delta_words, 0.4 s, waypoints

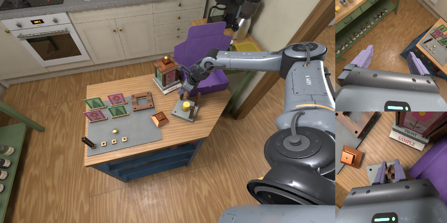R 77 694 558, -38 91 17, 42 0 91, 21. L -453 316 -232, -50 77 41, 65 2 76, 94. Base. Head -54 59. Camera 804, 0 86 52, 100 0 0

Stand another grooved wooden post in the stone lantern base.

R right 1 down 5 near 1 close 12 L right 0 B500500500
